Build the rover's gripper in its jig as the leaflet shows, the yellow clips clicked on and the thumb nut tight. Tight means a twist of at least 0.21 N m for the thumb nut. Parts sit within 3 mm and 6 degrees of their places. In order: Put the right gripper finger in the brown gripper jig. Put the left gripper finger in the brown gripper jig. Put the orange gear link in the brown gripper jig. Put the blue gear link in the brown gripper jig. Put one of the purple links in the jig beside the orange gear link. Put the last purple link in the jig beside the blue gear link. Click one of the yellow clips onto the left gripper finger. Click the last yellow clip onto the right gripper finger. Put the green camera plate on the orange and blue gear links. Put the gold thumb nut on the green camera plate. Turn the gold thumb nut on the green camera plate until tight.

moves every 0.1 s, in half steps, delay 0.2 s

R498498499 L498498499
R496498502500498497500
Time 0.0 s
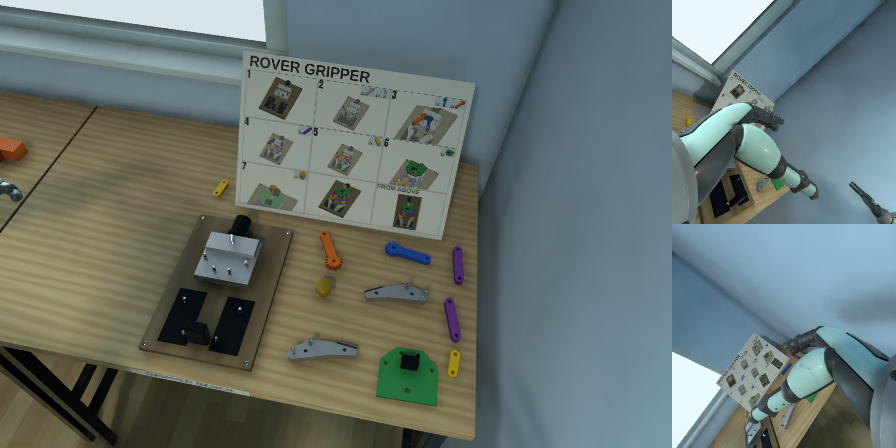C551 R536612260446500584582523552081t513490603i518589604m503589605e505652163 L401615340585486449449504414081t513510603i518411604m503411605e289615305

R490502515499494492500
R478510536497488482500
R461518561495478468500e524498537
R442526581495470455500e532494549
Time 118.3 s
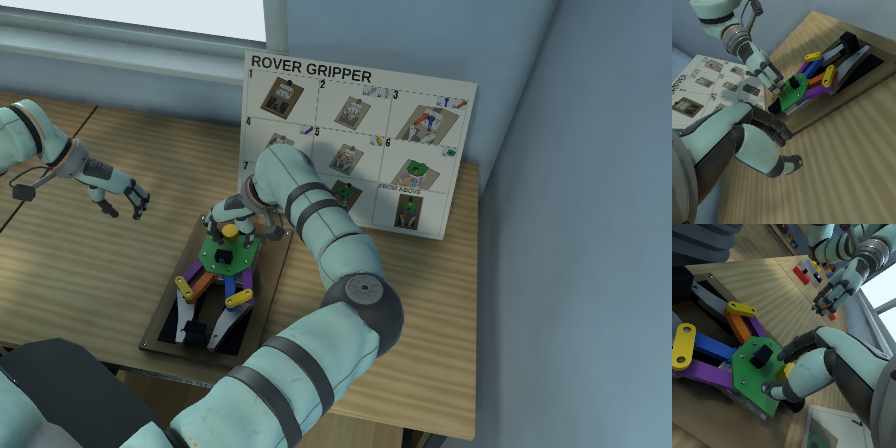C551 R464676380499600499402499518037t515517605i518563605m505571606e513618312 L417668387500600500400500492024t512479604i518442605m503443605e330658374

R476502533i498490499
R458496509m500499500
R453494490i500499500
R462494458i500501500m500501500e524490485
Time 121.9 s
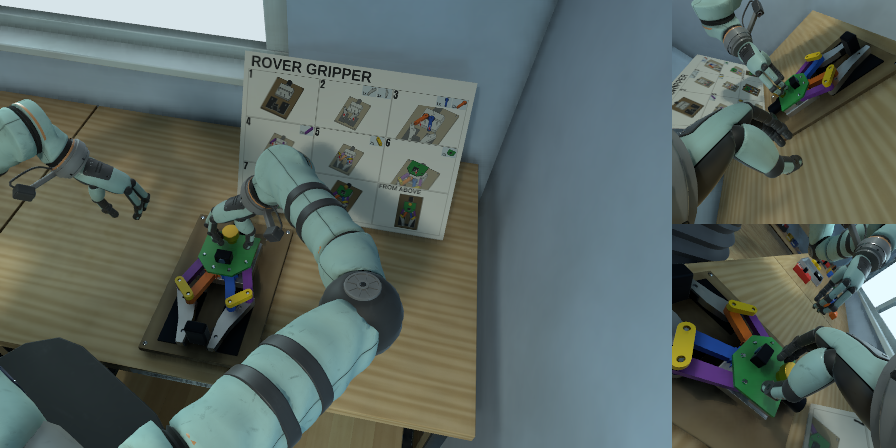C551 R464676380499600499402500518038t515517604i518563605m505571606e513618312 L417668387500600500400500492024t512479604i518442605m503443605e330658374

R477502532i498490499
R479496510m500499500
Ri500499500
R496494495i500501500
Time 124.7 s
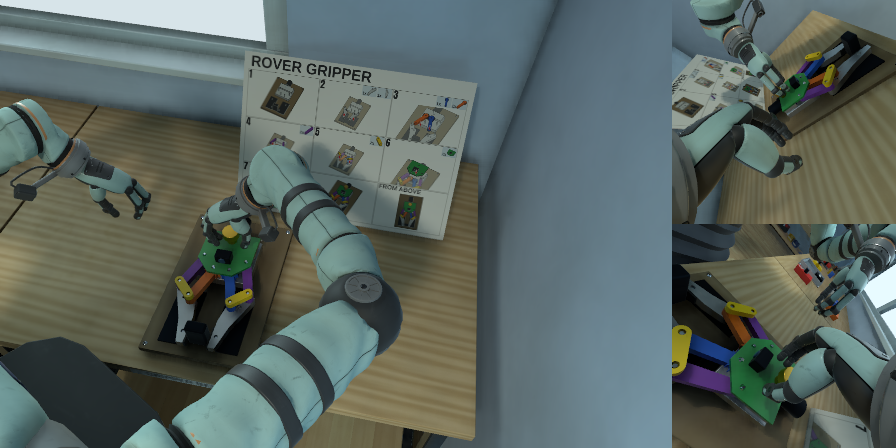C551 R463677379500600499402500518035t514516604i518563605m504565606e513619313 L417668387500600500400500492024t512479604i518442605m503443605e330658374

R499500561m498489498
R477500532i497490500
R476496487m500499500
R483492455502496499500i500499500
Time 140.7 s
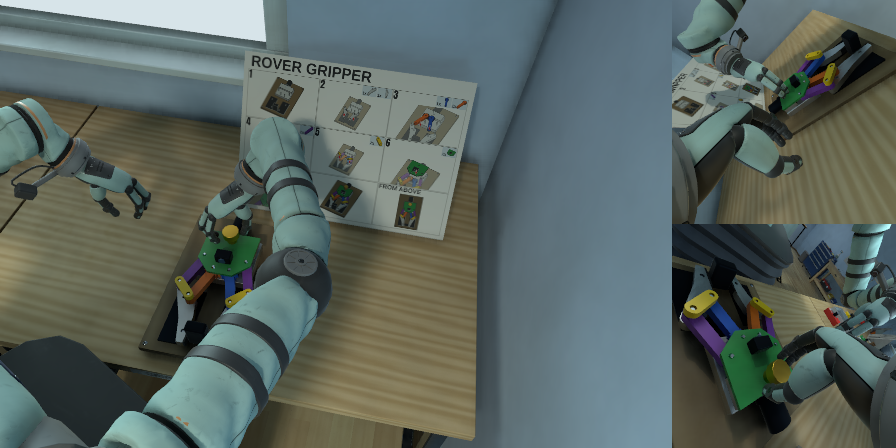C551 R461678384497600499406497467037t513515604i518564605m504564605e494624324 L417669388500600499400500492024t512479604i518442605m503443605e331657374

hold
hold
R500496497499500496500t500505500i500495500m500495500
hold
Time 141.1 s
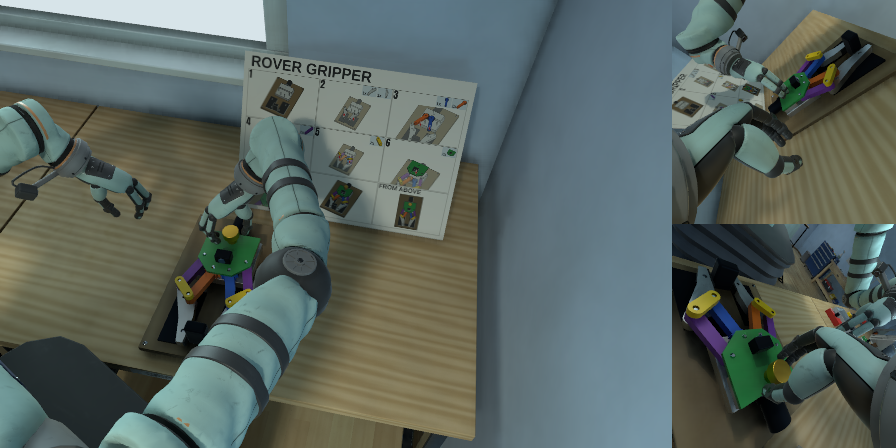C551 R461678384499600499406498467037t513514604i518564605m504564605e494624324 L417668387500600500400500492024t512479604i518442605m503443605e331657374

R500496497500500497500t500505500i500495500m500495500
Rt500504500i500495500m500495500
Rt500499500i500495500m500495500
Ri500499500m500495500
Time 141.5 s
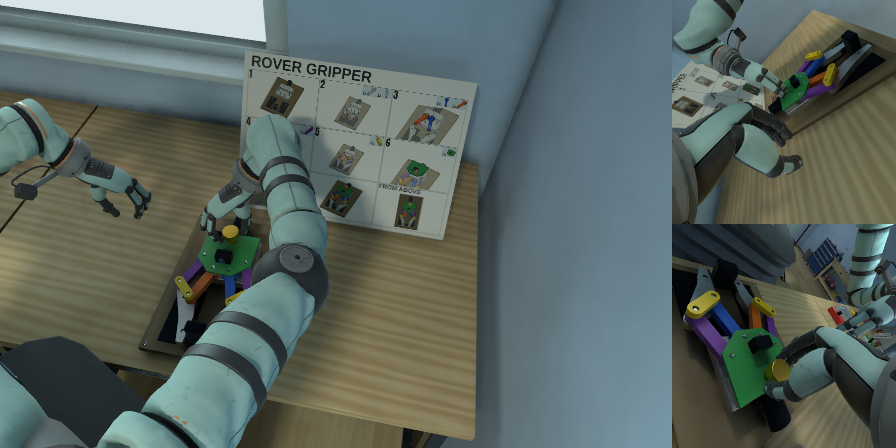C551 R461678384501600499406501467028t513519604i518559605m504559605e493624325 L417668388500600499400500492024t512479604i518442605m503443605e331657374

Rt500506499i500496499m500498499
R502498496t501519495i499488496m500495497
Rt503530489i499480493m500491496
R502496496500504500500t503532487i499478491m500489495
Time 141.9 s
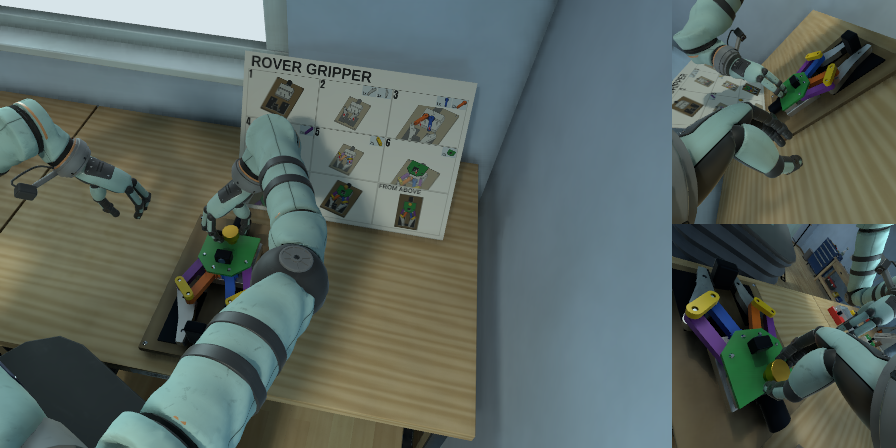C551 R461678384501600499406501467025t513519604i518557605m504556605e493624325 L417668388500600500400500492024t512479604i518442605m503443605e331657374

R499496496500524500500
R499496496502542499500m501489496
R500496497500536500500t505531487e536500478
R500496497500524500500i499479492
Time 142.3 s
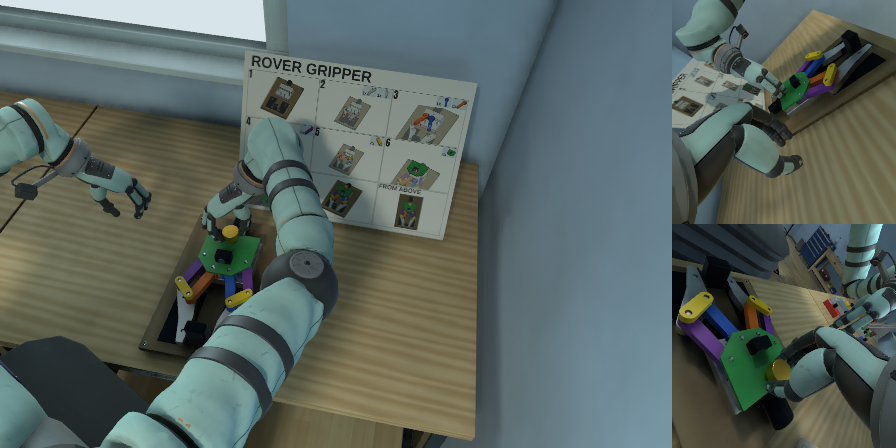C551 R461678384501600498402501479022t510521604i517556605m503555604e496624323 L417668388500600499400500492024t512479604i518442605m503443605e331657374

R500496500500520500500
R500496500501520502500t511531487
R500496500501520502500
R502496499500518500500
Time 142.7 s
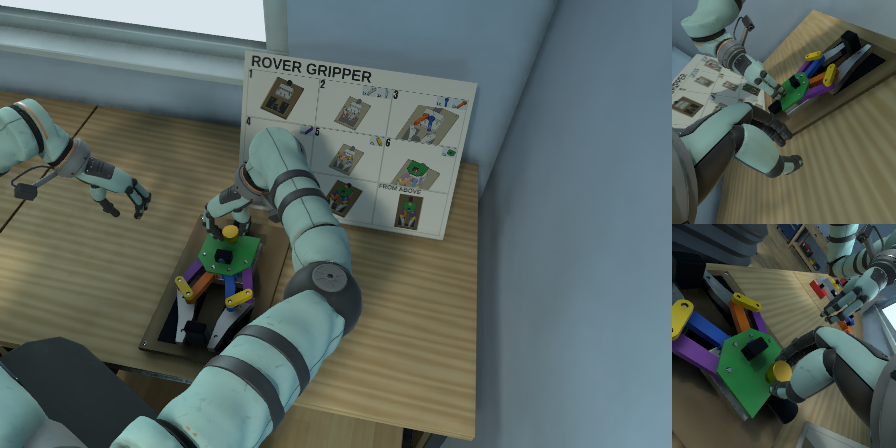C551 R461678384501600498400501498022t506521604i517555605m504556605e503624319 L417668387500600500400500492024t512479604i518442605m503443605e331658374

R502496499502518499500t514532487m500488495
R502496499502520499500
R502496499500520500500
R502496499500520500500t516532486
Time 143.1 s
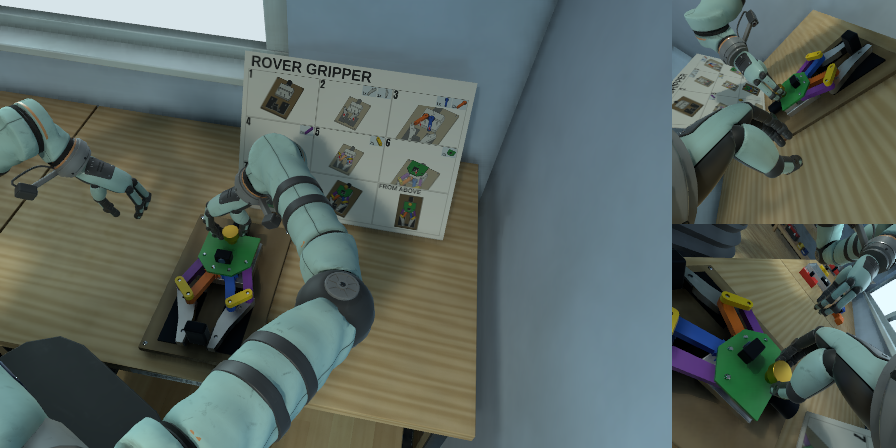C551 R461678384501600498401502511021t505521604i517555605m503556605e506624317 L417668388500600499400500492024t512479604i518442605m503443605e331658374

R502496499500520500500
R502496496502520499500t518532486m501490496
R500496497500500500500
hold
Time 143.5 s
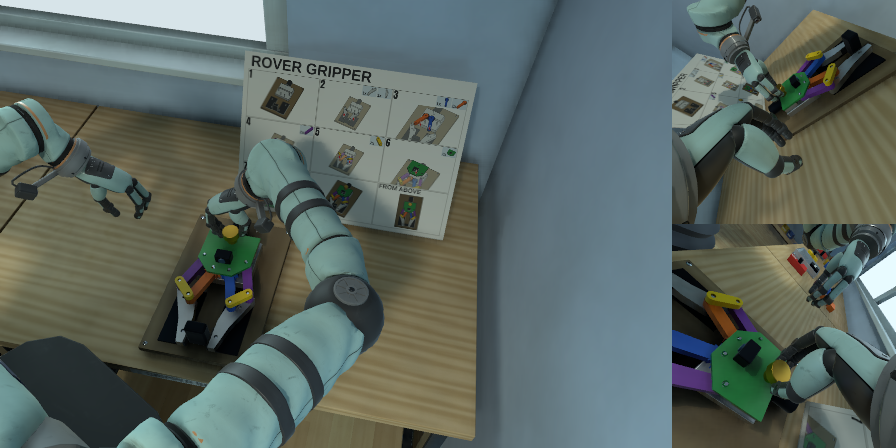C551 R461678384501600498403502525020t505522603i517555605m503554604e509624315 L417668388500600499400500492024t512479604i518442605m503443605e331658374

R500496494
Rt517532486
hold
R500496494500500500500t518533485
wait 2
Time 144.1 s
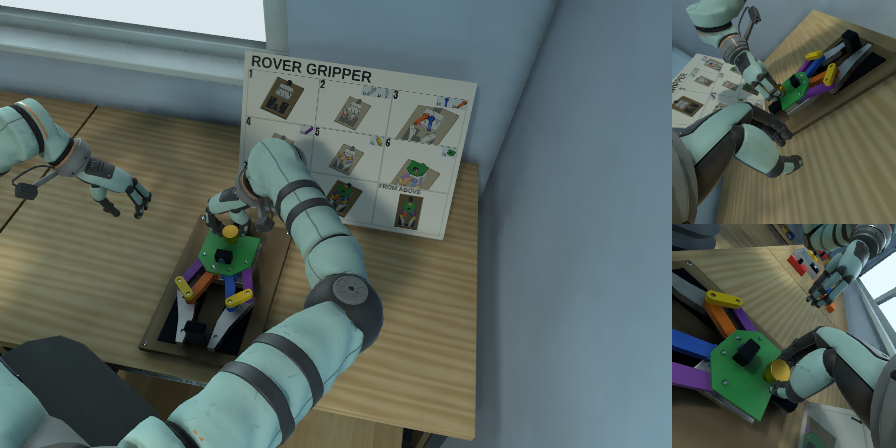C551 R461678385501600498403501523021t507522604i517555605m504554604e509624315 L417668388500600499400500492024t512479604i518442605m503443605e331658374

Rt519533485m500491497
R500496494
Rt512519494i500488496m500495498
Rt500502500i500499500m501500500
Rt499499500i500501500m500502500
Rt500498500i499501500m500502500
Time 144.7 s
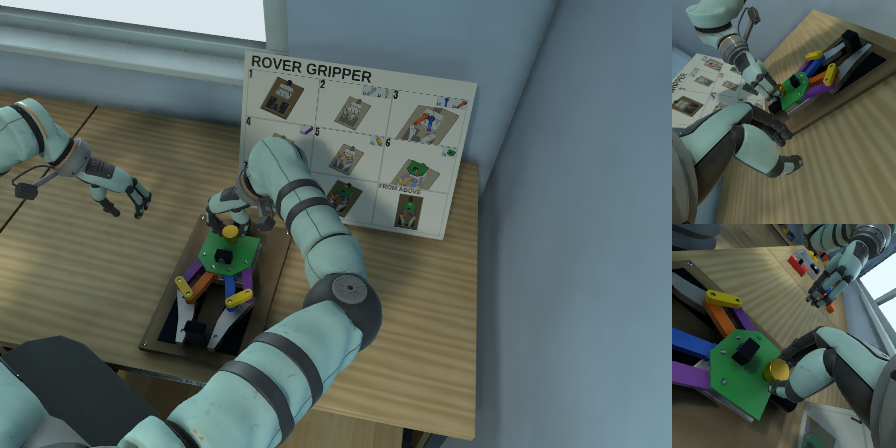C551 R461678385501600498402501522021t508521604i517556605m503553604e508624315 L417669388500600499400500492024t512479604i518442605m503443605e331657374

Rt501498500i500501500m500502500
Rt501498500i500502500m500502500
Rt503492500i500508500m500508500
Rt504492500i501511500m500512500
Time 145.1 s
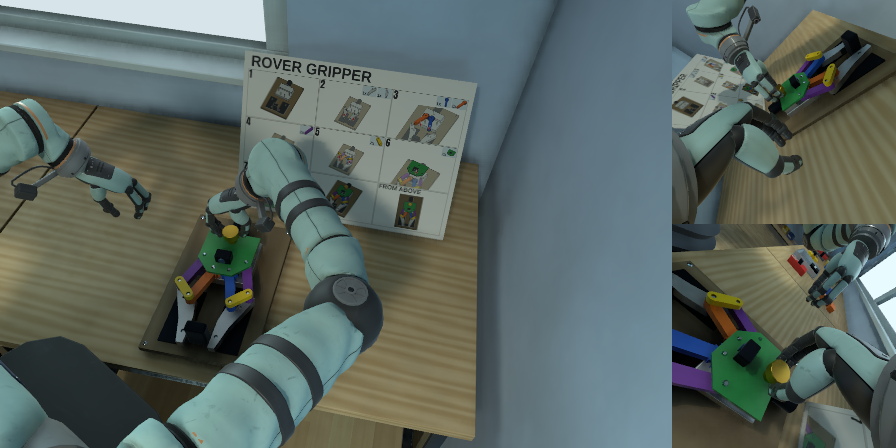C551 R461677384501600498403501523026t507519604i516558605m503557605e509624315 L417668387500600500400500492024t512479604i518442605m503443605e331658374

Rt504494500i501507500m500509500
Rt503498500i501502500m500504500
hold
hold
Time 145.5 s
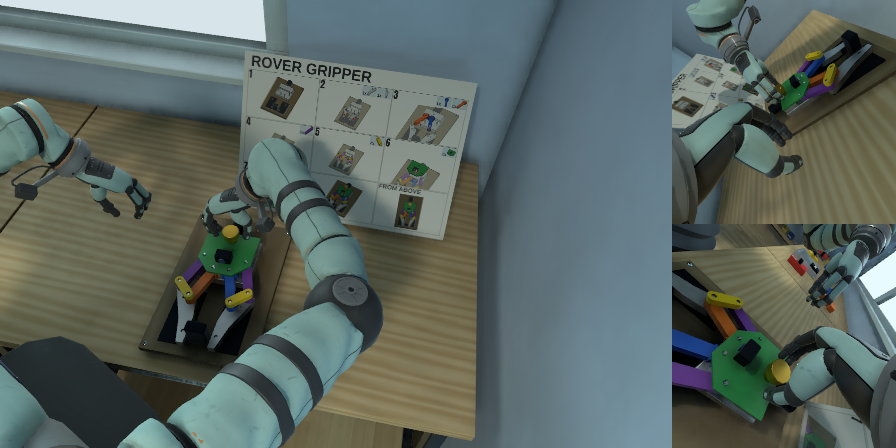C551 R461678384501600498403501523043t510512604i517568605m503567605e509624315 L417668388500600499400500492024t512479604i518442605m503443605e331658374

hold
R499496496
R499494496
hold
R500494497
hold
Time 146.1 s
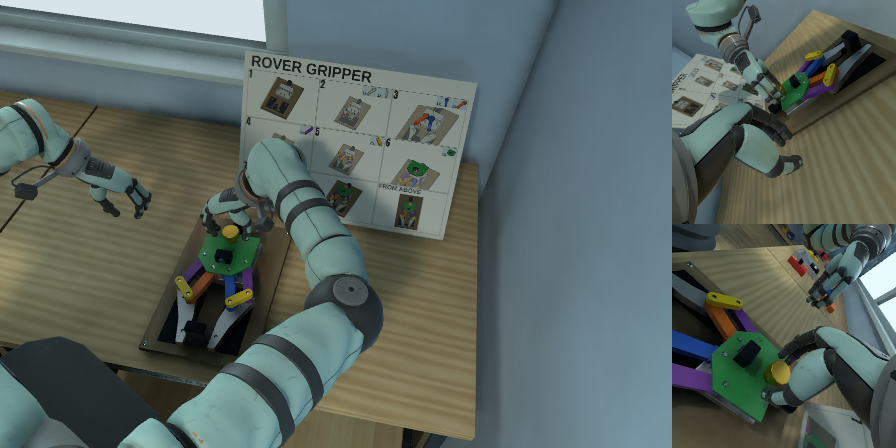C551 R461677384501600498403501523043t512511604i518567606m503567605e509624315 L417668388500600499400500492024t512479604i518442605m503443605e331658374

hold
hold
R502474496502502499500
R504454492503506500500
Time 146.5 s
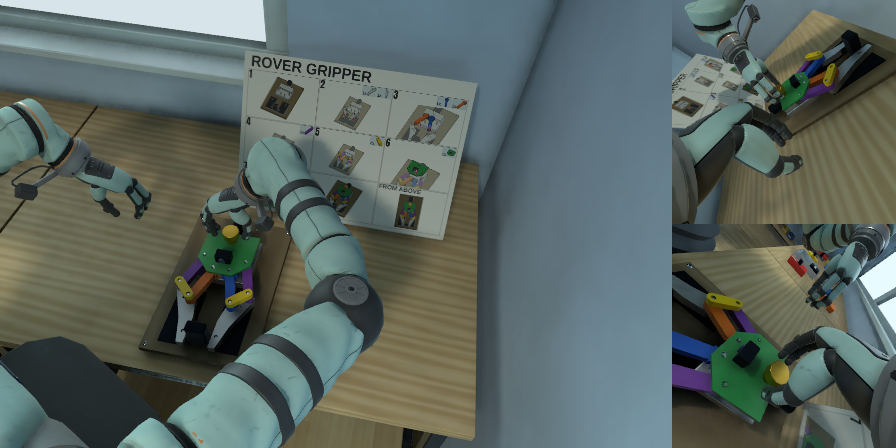C551 R461677384501600498403501523043t512511604i518567606m503567605e509624315 L417668388500600500400500492024t512479604i518442605m503443605e331658374

R522454471513518500500
R543464445523532499500
R562476424535544502500
R570488412542552504500
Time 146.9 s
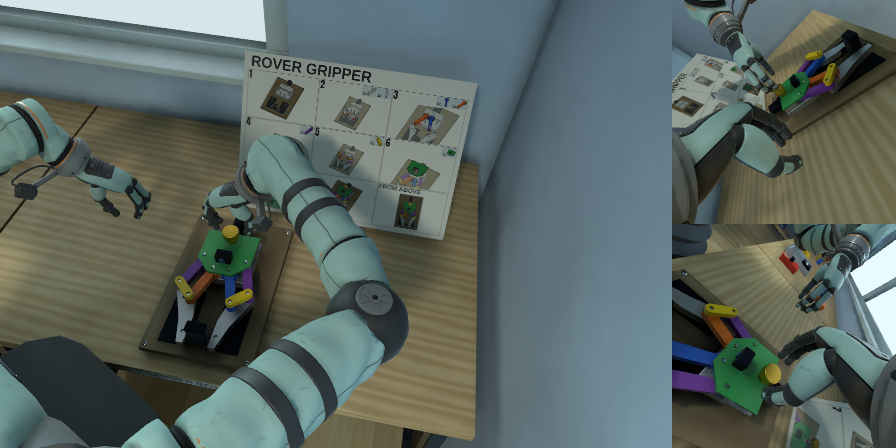C551 R464669381502600505405501533043t512511604i518567606m503567605e515620310 L417669388500600499400500492024t512479604i518442605m503443605e331658374

R570494409529556507500
R567498412512556511500
R565502419492556512500
R566502426478554511500
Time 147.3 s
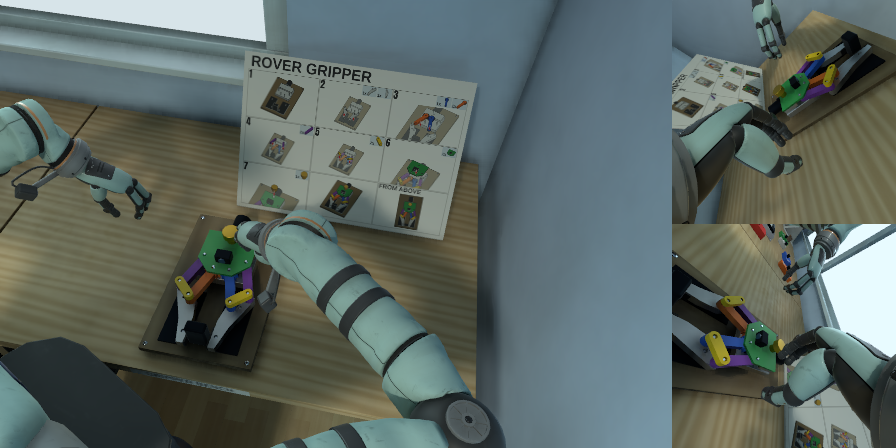C551 R480667363506596527426486566043t512511604i518567606m503567605e533618280 L417668387500600500400500492024t512479604i518442605m503443605e330658374

R560502434478544511500
R550502445484536509500
R538502458493526504500
R525500468498516501500
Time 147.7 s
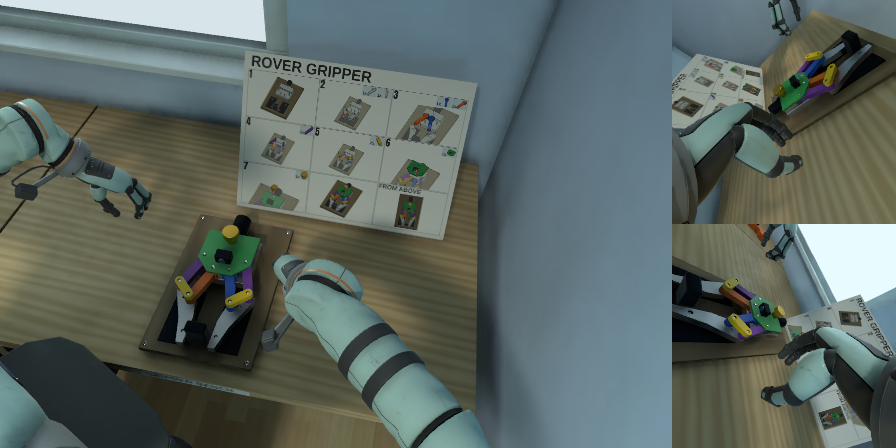C551 R493667347505599513456490589043t512511604i518567606m503567605e537614259 L417668387500600499400500492024t512479604i518442605m503443605e331658374

R514498483500508500500
hold
hold
hold
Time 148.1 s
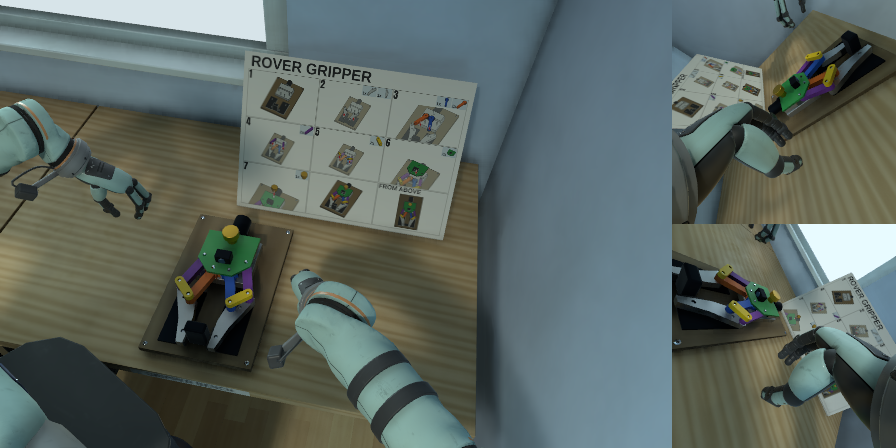C551 R498668341505599511467491594043t512511604i518567606m503567605e537612251 L417668387500600500400500492024t512479604i518442605m503443605e331658374

hold
hold
hold
hold
